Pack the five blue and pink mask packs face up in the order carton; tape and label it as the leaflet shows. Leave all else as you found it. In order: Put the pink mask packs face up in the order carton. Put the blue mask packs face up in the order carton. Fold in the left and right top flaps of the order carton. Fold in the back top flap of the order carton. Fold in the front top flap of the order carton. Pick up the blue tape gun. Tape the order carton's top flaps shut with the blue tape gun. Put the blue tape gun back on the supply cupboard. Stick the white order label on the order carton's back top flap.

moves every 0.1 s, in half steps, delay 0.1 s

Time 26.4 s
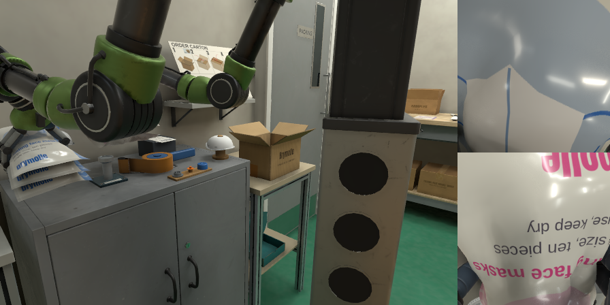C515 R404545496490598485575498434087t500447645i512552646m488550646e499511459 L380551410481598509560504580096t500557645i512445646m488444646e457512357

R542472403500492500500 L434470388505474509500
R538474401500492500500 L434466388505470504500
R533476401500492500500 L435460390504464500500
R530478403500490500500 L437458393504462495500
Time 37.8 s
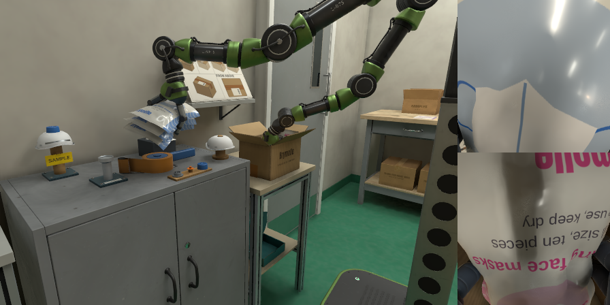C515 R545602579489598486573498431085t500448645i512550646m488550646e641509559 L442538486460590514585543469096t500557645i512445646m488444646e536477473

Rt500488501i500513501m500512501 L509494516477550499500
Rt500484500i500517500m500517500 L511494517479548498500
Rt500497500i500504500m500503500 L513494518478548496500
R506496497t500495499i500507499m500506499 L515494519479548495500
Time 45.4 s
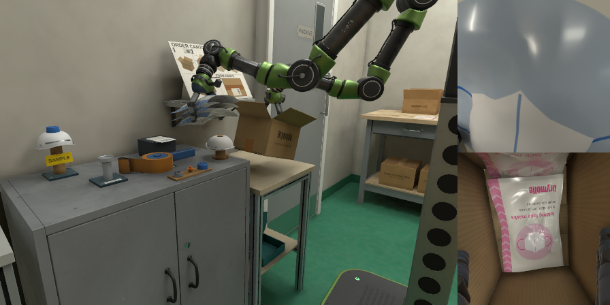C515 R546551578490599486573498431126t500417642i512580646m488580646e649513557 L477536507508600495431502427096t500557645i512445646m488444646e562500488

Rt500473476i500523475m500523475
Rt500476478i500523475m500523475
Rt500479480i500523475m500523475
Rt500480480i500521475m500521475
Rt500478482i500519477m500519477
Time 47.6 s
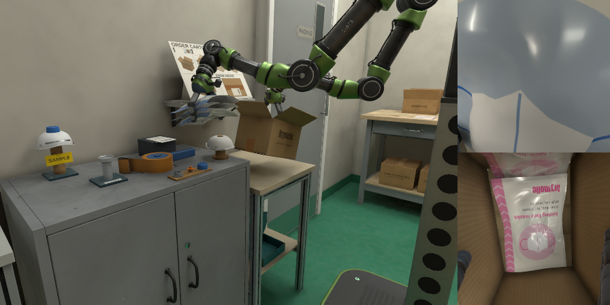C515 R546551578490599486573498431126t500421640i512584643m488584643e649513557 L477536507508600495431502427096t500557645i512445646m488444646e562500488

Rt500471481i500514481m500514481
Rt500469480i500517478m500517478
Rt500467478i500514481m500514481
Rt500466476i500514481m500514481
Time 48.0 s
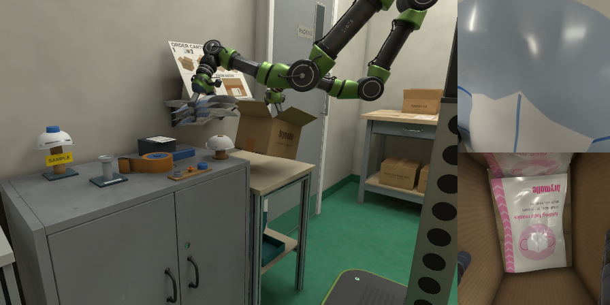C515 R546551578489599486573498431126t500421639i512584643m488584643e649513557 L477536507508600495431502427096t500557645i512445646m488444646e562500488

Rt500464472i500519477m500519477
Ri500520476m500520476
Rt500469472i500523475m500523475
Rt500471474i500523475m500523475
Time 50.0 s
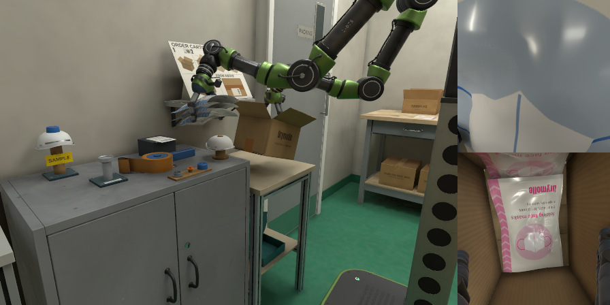C515 R546551578490599486573498431126t500417642i512579646m488579646e649513557 L477536507508600495431502427096t500557645i512445646m488444646e562500488

Rt500474477i500523475m500523475
Rt500477479i500523475m500523475
Rt500478479i500521475m500521475
Rt500477481i500519476m500519476
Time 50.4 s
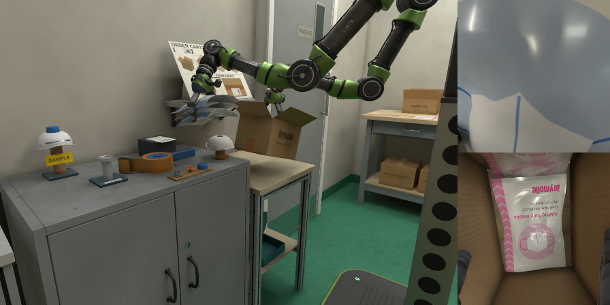C515 R546551578490599486573498431126t500421641i512584643m488584643e649513557 L477536507508600495431502427096t500557645i512445646m488444646e562500488

Rt500475482i500518477m500518477
Rt500472482i500517478m500517478
Rt500470480i500514481m500514481
Rt500468479i500517478m500517478
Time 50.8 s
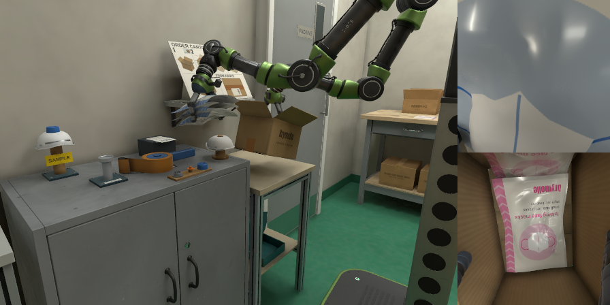C515 R546551578489599486573498431126t500423639i512586642m488586642e649513557 L477536507508600495431502427096t500557645i512445646m488444646e562500488

Rt500466477i500514481m500514481
Rt500465473i500514481m500519477
Ri500519476m500519476
Rt500468471i500521476m500521476
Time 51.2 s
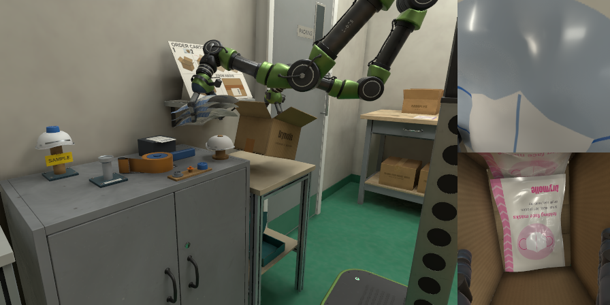C515 R546551578490599486573498431126t500418643i512581645m488581645e649513557 L477536507508600495431502427096t500557645i512445646m488444646e562500488

Rt500470473i500522475m500522475
Rt500472475i500522475m500522475
Rt500475477i500522475m500522475
Rt500478480i500522475m500522475
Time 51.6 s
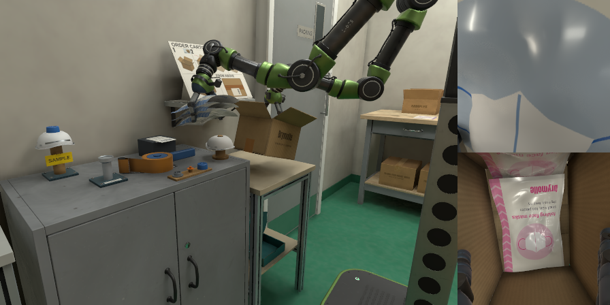C515 R546551578490599486573498431126t500419644i512581645m488581645e649513557 L477536507508600495431502427096t500557645i512445646m488444646e562500488

Rt500479480i500521476m500521476
Rt500478482i500514481m500514481
Rt500475483i500514481m500514481
Rt500474483i500517478m500517478
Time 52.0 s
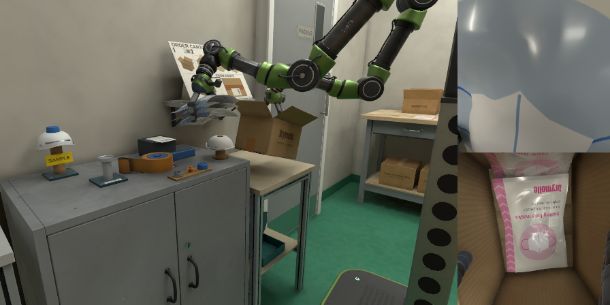C515 R546551578490599486573498431126t500423639i512586642m488586642e649513557 L477536507508600495431502427096t500557645i512445646m488444646e562500488

Rt500472483i500513481m500513481
Rt500470481i500517478m500517478
Rt500468480i500513482m500513482
Rt500466478i500518478m500518478
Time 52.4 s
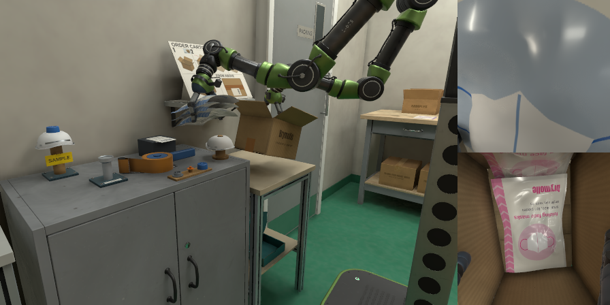C515 R546551578489599486573498431126t500422639i512585643m488585643e649513557 L477536507508600495431502427096t500557645i512445646m488444646e562500488

Rt500464473i500514481m500514481
Rt500464469i500521476m500521476
Ri500522475m500522475
Rt500469471i500524474m500524474
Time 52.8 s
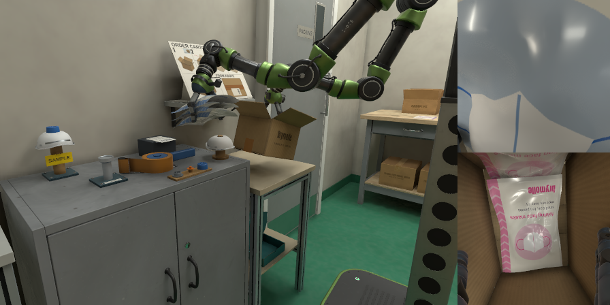C515 R546551578490599486573498431126t500416642i512579646m488579646e649513557 L477536507508600495431502427096t500557645i512445646m488444646e562500488

R507500505500498500500t500471473i500524474m500524474
R509506510500494500500t500473475i500524474m500524474
R516514518500490500500t500474475i500524474m500524474
R519520523500486500500t500477479i500523475m500523475
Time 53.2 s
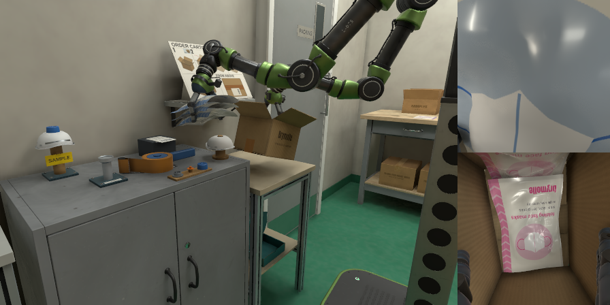C515 R547552579490599486574498433126t500418643i512581645m488581645e649513558 L477536507508600495431502427096t500557645i512445646m488444646e562500488

R523526528500484500500t500480482i500521476m500521476
R523526531501484501500t500478479i500519476m500519476
R524528529501484501500i500514481m500514481
R524528529500484500500t500474482i500516478m500516478
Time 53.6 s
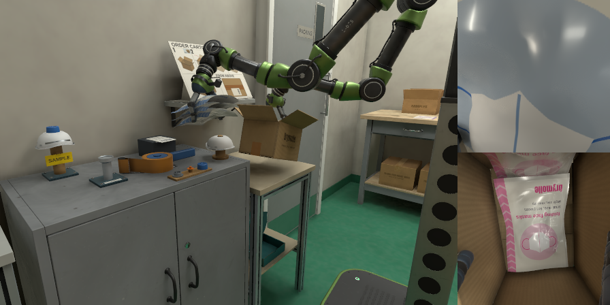C515 R550557583491599485580498439126t500424640i512587642m488587642e652514559 L477536507508600495431502427096t500557645i512445646m488444646e562500488

R522528526500484500500t500473484i500513482m500513482
R519526523500486500500t500471482i500516478m500516478
R512526516t500469481i500513482m500513482
R508526506t500467479i500517478m500517478
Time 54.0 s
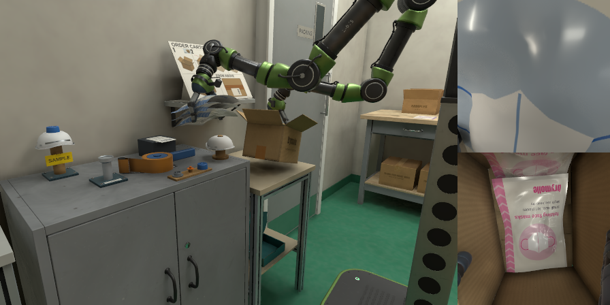C515 R553562587493599485585498447126t500423639i512586642m488586642e655515560 L477536507508600495431502427096t500557645i512445646m488444646e562500488

R502522496500498500500t500465477i500514481m500514481
R495518486t500464472i500519477m500519477
R491516478t500462467i500519477m500519477
R488516475t500466469i500521475m500521475
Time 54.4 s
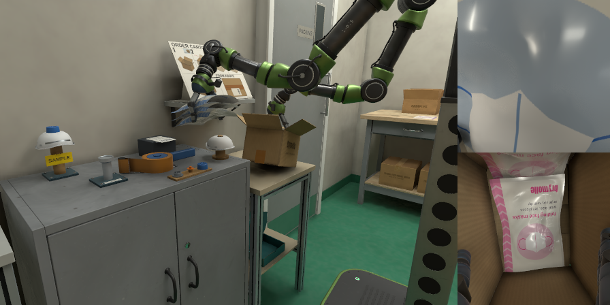C515 R553566587493599485585498448126t500419643i512581645m488581645e655515560 L477536507508600495431502427096t500557645i512445646m488444646e562500488

R487518474t500468471i500522475m500522475
R488520475t500470473i500522475m500522475
R490520477t500472475i500522475m500522475
R492520480t500475477i500522475m500522475
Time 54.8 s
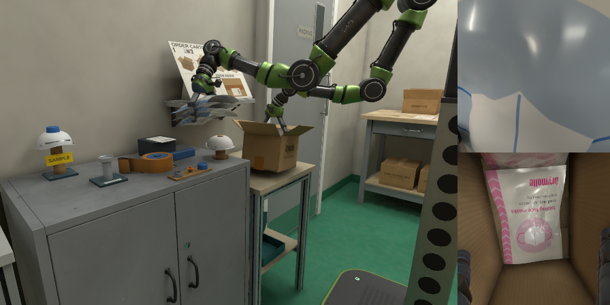C515 R550569582494599485585498448126t500419643i512581645m488581645e653514559 L477536507508600495431502427096t500557645i512445646m488444646e562500488

R492520483t500478480i500521475m500521475
R495520483t500478480i500521476m500521476
R496516484t500477482i500519477m500519477
R498512489t500478486i500515481m500515481
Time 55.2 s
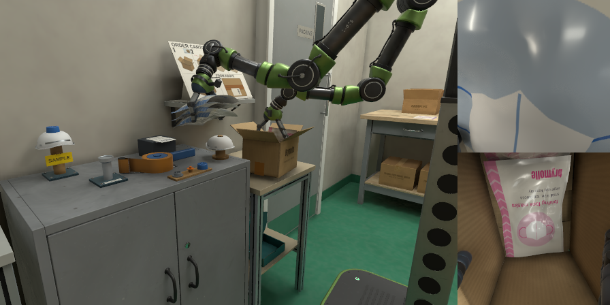C515 R548572579493599485585498448126t500422640i512585642m488585643e652514559 L477536507508600495431502427096t500557645i512445646m488444646e562500488

R499506493t500495499i500502491m500502491
R500502497t500496500i500502491
Rt500498501
Rt500509505i500505495m500505495
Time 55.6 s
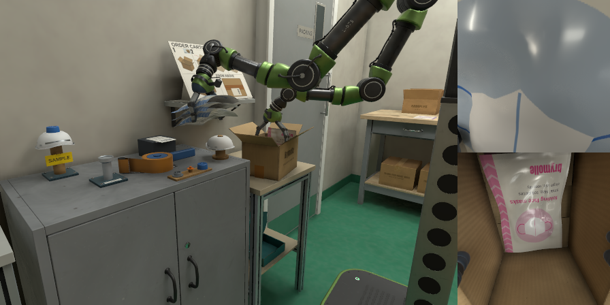C515 R548573578493599485585498448126t500420640i512584638m488584638e651514558 L477536507508600495431502427096t500557645i512445646m488444646e562500488

R503488500t500522508i500495505m500495505
R503474500t500510504i500485508m500485508
R503456500t500505501i500482509m500482509
R504442499i500486506m500486506
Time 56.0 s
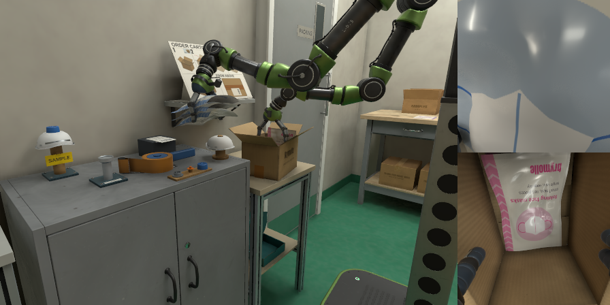C515 R547571578493599485585498448123t500434646i512575643m488575643e651514558 L477536507508600495431502427096t500557645i512445646m488444646e562500488

R507434505499510499500t500502500i500492503m500492503
R511432512497524497500t500511503i500489503m500489503
R516442523497540494500t500506500i500494500m500494500
R520456531496552493500i500496500m500496500
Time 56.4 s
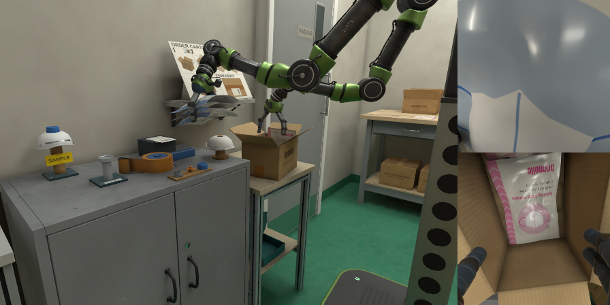C515 R548561579492599485581497442105t500439647i512561648m488561648e651514558 L477536507508600495431502427096t500557645i512445646m488444646e562500488

R523470533495560491500t500501499i500498499m500498499
R524476535495566491500t500503499i500497499m500497499
R525480536496568490500t500504500i500496500m500496500
R525480536496568490500t500505500i500495500m500495500
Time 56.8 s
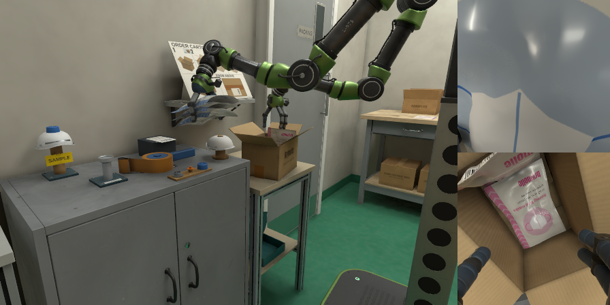C515 R552556584492598484557492418098t500442645i512557647m488557647e650513559 L477536507508600495431502427096t500557645i512445646m488444646e562500488

R525480536496566490500t500505500i500495500m500495500
R525480536496566490500t500506500i500495500m500495500
R525480536495566488500t500505500i500495500m500495500
R525480536495568488500t500506500i500494500m500494500
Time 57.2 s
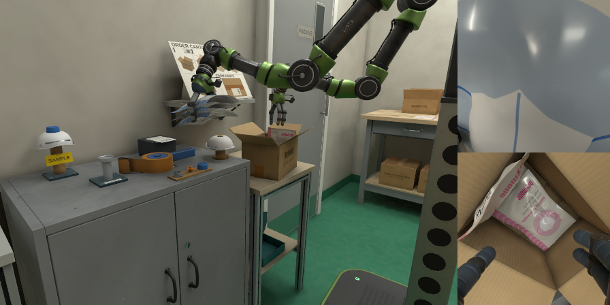C515 R555553590491598485522487403086t500448645i512552647m488552647e647512560 L477536507508600495431502427096t500557645i512445646m488444646e562500488

R525480536495568488500t500505500i500490500m500490500
R524480538496566490500t500506500i500494500m500494500
R525480536496566490500t500505500i500495500m500495500
R524480538496566490500t500505500i500495500m500495500
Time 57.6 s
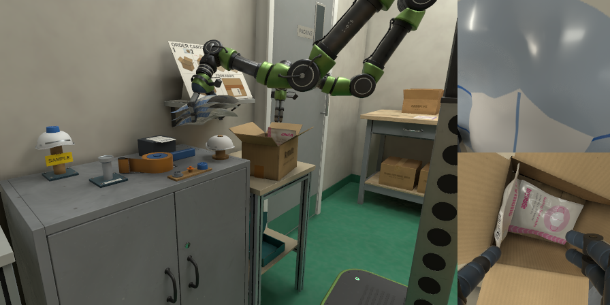C515 R559550596491598485484484403072t500455645i512543647m488543647e643510563 L477536507508600495431502427096t500557645i512445646m488444646e562500488

R521482532495560491500t500505500i500495500m500495500
R519484526496548493500t500505500i500495500m500495500
R513490518497532494500t500502500i500499500m500499500
Rt500508499i500494499m500494499
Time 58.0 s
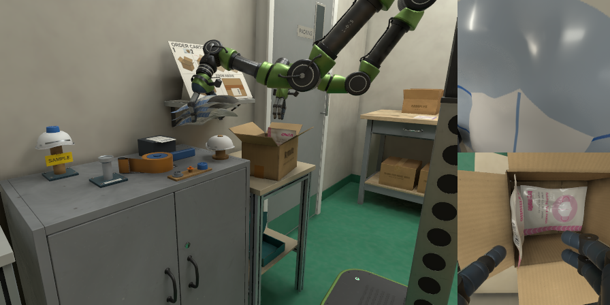C515 R562547601491599486453483414061t500461646i512538647m488538647e640508566 L477536507508600495431502427096t500557645i512445646m488444646e562500488

R506496503t500501500i500499500m500499500
Rt500509499i500493499m500493499
Rt500499500i500500501m500500501
hold
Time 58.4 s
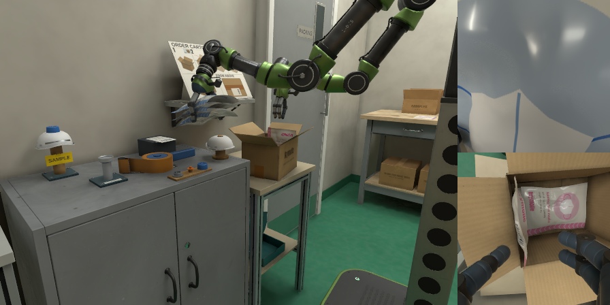C515 R563547602491599486448483416051t500466645i512534646m488534646e639507567 L477536507508600495431502427096t500557645i512445646m488444646e562500488

hold
Ri500501500m500501500
hold
hold
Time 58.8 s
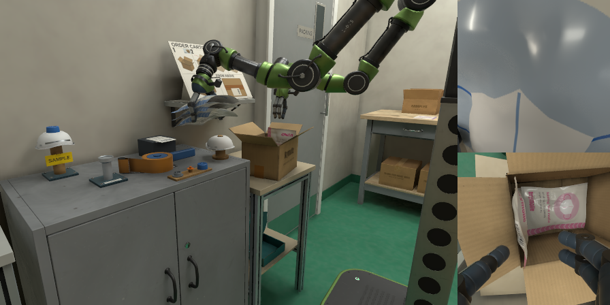C515 R563547602491599486449483416055t500464645i512536647m488536647e639507567 L477536507508600495431502427096t500557645i512445646m488444646e562500488

hold
hold
hold
hold
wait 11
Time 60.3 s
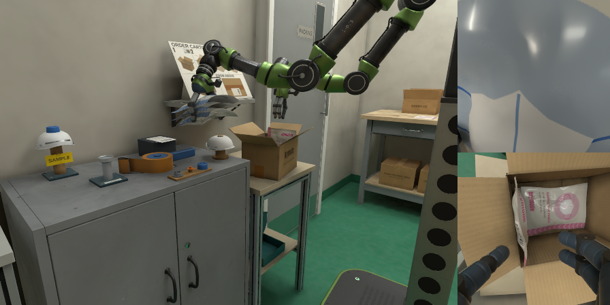C515 R563547602491599486449483416055t500464645i512536647m488536647e639507567 L477536507508600495431502427096t500557645i512445646m488444646e562500488

hold
hold
hold
hold
hold
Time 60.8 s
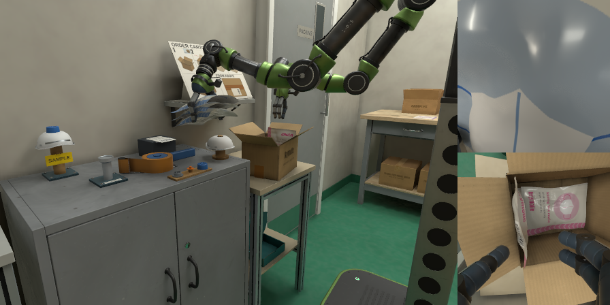C515 R563547602491599486449483416055t500464645i512536647m488536647e639507567 L477536507508600495431502427096t500557645i512445646m488444646e562500488

hold
hold
hold
hold
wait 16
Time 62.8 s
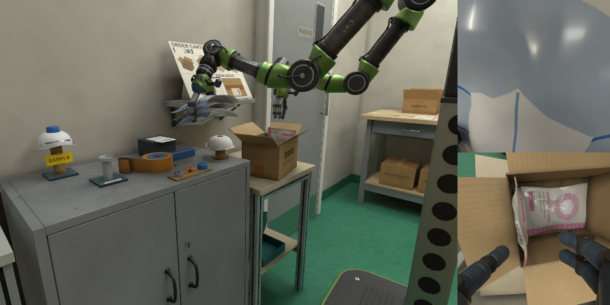C515 R563547602491599486449483416055t500464645i512536647m488536647e639507567 L477536507508600495431502427096t500557645i512445646m488444646e562500488

R506510500501498499500t500501501i500499500m500499500
R510522502506496497500t500504499i500496499m500496499
R515536502512492495500t500505500i500495500m500495500
R517544501514490492500t500505500i500491500m500491500
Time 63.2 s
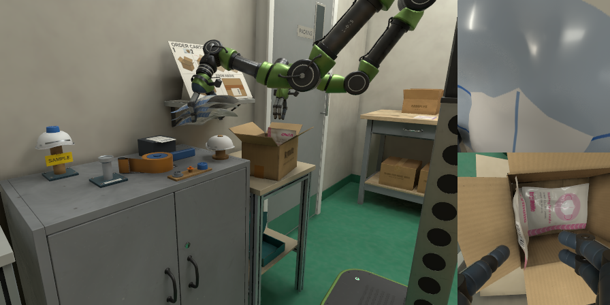C515 R563548602492599487449484415053t500465645i512535647m488535647e639507566 L477536507508600495431502427096t500557645i512445646m488444646e562500488

R517548501514490492500t500504500i500495500m500495500
R517550501514490492500t500504500i500495500m500495500
R511550500513494493500t500504500i500495500m500495500
R507546499513496493500t500504500
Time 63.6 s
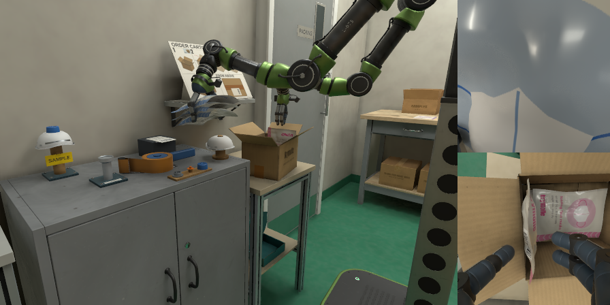C515 R565556602497600494453493412041t500470645i512528647m488528647e641509564 L477536507508600495431502427096t500557645i512445646m488444646e562500488

R502542496510498496500t500504500
R500538494i500498500m500498500
R499530493i500499500m500499500
R499520493t500502500i500497500m500497500
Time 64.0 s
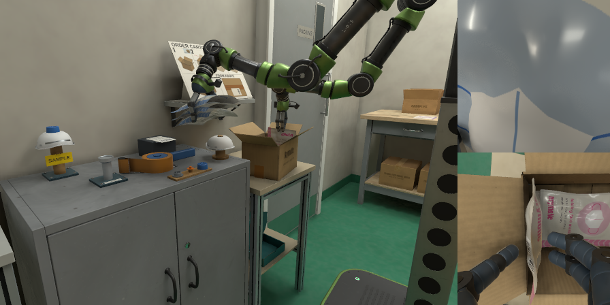C515 R566564602500600500455500411032t500475645i512524647m488524647e641509563 L477536507508600495431502427096t500557645i512445646m488444646e562500488

Rt500500501i500499500m500500501
Ri500501500m500501500
Ri500501500m500501500
R503500500t500504500i500496500m500494500
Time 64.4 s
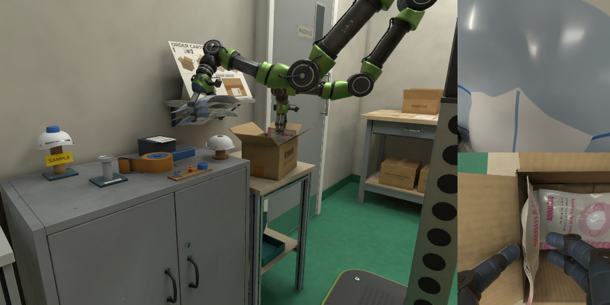C515 R565566601500600500455500411030t500475646i512523647m488523647e641509562 L477536507508600495431502427096t500557645i512445646m488444646e562500488

Rt500506500m500494500
Rt500506500i500495500m500494500
Rt500506500i500495500m500494500
Rt500506500i500495500m500494500
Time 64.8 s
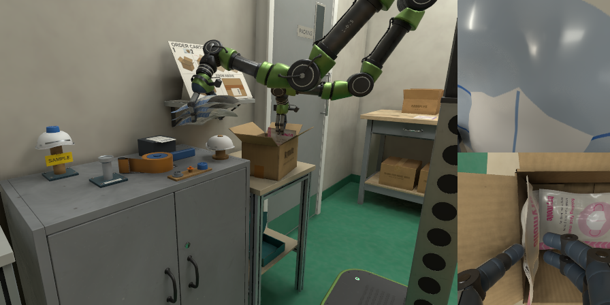C515 R565567601500600500455500411020t500481646i512518647m488517647e641509562 L477536507508600495431502427096t500557645i512445646m488444646e562500488

Rt500506500i500495500m500494500
Rt500506500i500495500m500494500
Rt500506500i500495500m500494500
Rt500506500i500495500m500494500
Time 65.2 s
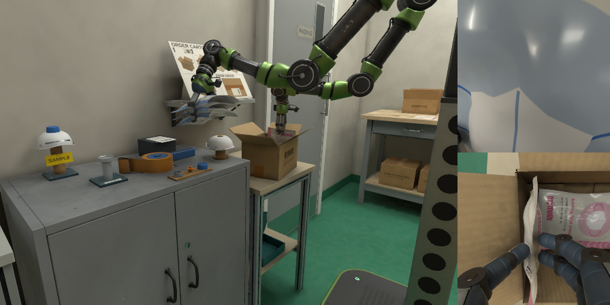C515 R565566601500600500455500411007t500488646i512513647m488511647e641509562 L477536507508600495431502427096t500557645i512445646m488444646e562500488

Rt500507499i500495500m500493499
Rt500507499i500494500m500492499
Rt500503499i500494500m500491499
Ri500493499m500496498
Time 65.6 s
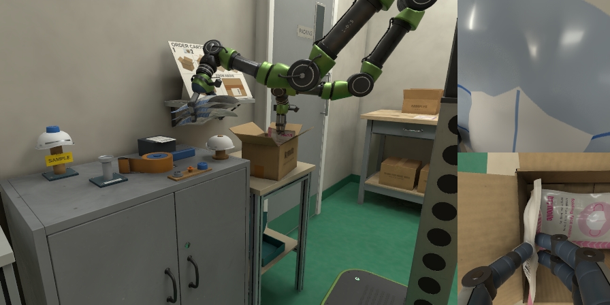C515 R565566601500600500455500411001t500491647i512509648m488509649e641509562 L477536507508600495431502427096t500557645i512445646m488444646e562500488

Ri500492498
Rt500507497i500496498m500493497
Rt500510496i500495497m500490497
Rt500512495i500493496m500489496
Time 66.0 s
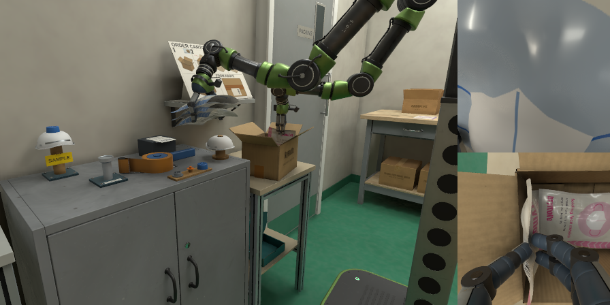C515 R565566601500600500455500411000t500490647i512506648m488506648e641509562 L477536507508600495431502427096t500557645i512445646m488444646e562500488

Rm500489496
R504496499
R504486499500498503500
R504472499498496504500
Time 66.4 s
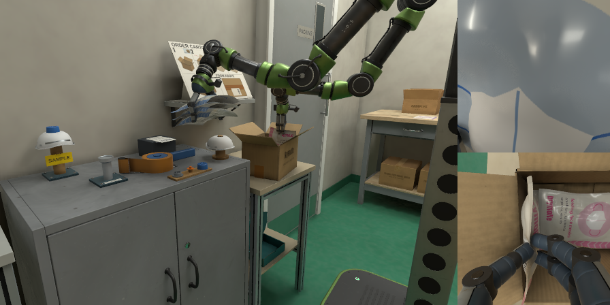C515 R565566601500600500455500411000t500492646i512506647m488506648e641509562 L477536507508600495431502427096t500557645i512445646m488444646e562500488

R504456502497492506500
R504444502495490507500
R504436499495488507500
R503432497497486508500
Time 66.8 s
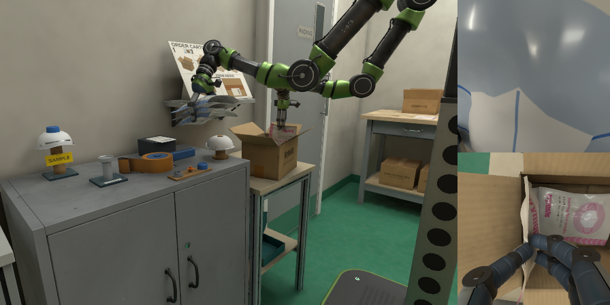C515 R565559601497600499459497409000t500492646i512505646m488506649e643510562 L477536507508600495431502427096t500557645i512445646m488444646e562500488

R502426496495482510500
R502424496497480511500
R499422493497478511500
R495426486494478511500
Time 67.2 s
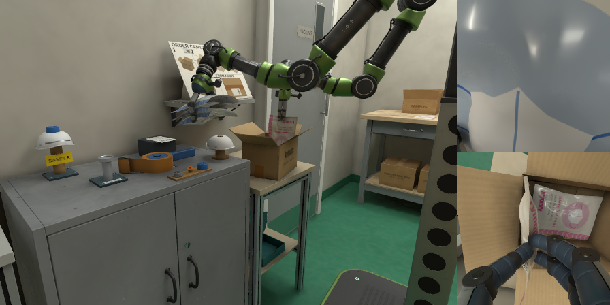C515 R565548600492600496469494405000t500492646i512505646m488505649e645511562 L477536507508600495431502427096t500557645i512445646m488444646e562500488

R481438468493480510500
R468456448491484505500
R456476432489488502500
R452490424489492500500
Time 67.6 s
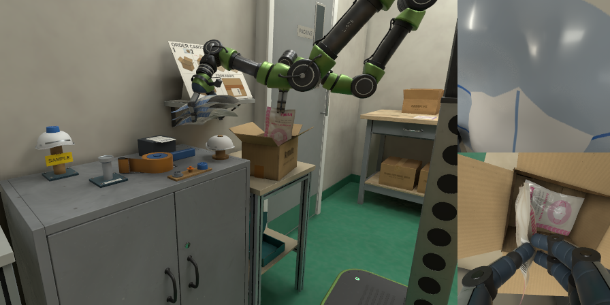C515 R561538595488599491479489403000t500492646i512506647m488505649e644510562 L477536507508600495431502427096t500557645i512445646m488444646e562500488

R449498422489496500500i500493497
R449504422489498500500
R453508426487502498500
R457512433489504497500
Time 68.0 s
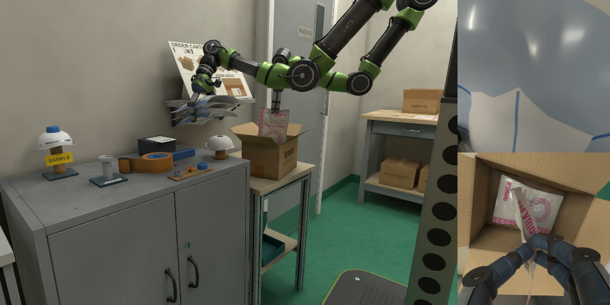C515 R552538582488598485482483403000t500492646i512505646m488506649e638507559 L477536507508600495431502427096t500557645i512445646m488444646e562500488

R461514438489508497500
R461516440490510498500
R464518441492512497500
R464518443492512497500
